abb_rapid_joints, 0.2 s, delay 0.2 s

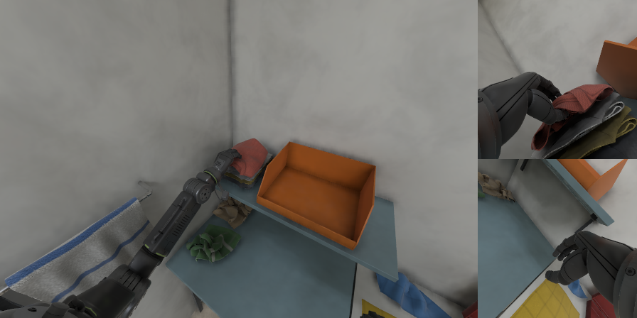R joints -17 68 -37 135 -21 -50 80, 349 -237 1013, 26 3 -96, 96 11 26, 30, tips 12 18 105, 18 60 105, 3 60 105, -11 61 103, -24 63 92. L joints 18 25 -8 100 36 -15 -7, 652 226 1237, 85 -22 -47, -45 12 -88, 20, tips 13 -23 104, 18 -56 105, 4 -55 105, -11 -55 102, -23 -55 92. Torso joints 939. Base. Head 20 34. Camera 136 30 1628, 77 28 -57, 34 -94 0
T_ROB_R: MoveAbsJ [-16.9,67.9,-37.3,134.7,-21.0,-49.5,80.1], vmax, fine, tool0;
T_ROB_R: g_MoveTo 29.5;
T_ROB_R: Set_thumb [12.4,18.0,104.5];
T_ROB_R: Set_index [17.7,60.0,105.0];
T_ROB_R: Set_middle [3.3,60.2,105.1];
T_ROB_R: Set_ring [-10.5,60.6,102.6];
T_ROB_R: Set_little [-23.6,62.6,91.8];
T_ROB_L: MoveAbsJ [18.4,25.4,-8.5,100.0,36.5,-14.6,-7.0], vmax, fine, tool0;
T_ROB_L: g_MoveTo 20.2;
T_ROB_L: Set_thumb [12.8,-22.6,104.4];
T_ROB_L: Set_index [17.6,-55.5,104.9];
T_ROB_L: Set_middle [3.5,-55.3,105.2];
T_ROB_L: Set_ring [-10.6,-55.4,102.1];
T_ROB_L: Set_little [-23.4,-55.5,92.1];
Set_torso [939.3];
Set_base [0.0,0.0,0.0];
Set_head [20.2,34.5];

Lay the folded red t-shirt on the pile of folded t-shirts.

T_ROB_R: Set_thumb [12.6,17.9,104.5];
T_ROB_R: Set_index [17.7,60.1,105.0];
T_ROB_R: Set_middle [3.4,60.3,105.0];
T_ROB_R: Set_ring [-10.5,60.4,102.5];
T_ROB_R: Set_little [-23.5,62.8,91.8];
T_ROB_L: MoveAbsJ [10.9,23.2,-2.3,110.1,32.6,-19.5,-5.7], vmax, fine, tool0;
T_ROB_L: g_MoveTo 30.0;
T_ROB_L: Set_thumb [12.8,-18.3,104.4];
T_ROB_L: Set_index [17.6,-60.8,104.9];
T_ROB_L: Set_middle [3.5,-60.8,105.2];
T_ROB_L: Set_ring [-10.6,-60.9,102.1];
T_ROB_L: Set_little [-23.4,-62.5,92.1];
Set_base [0.1,0.1,0.0];
Set_head [20.0,34.6];
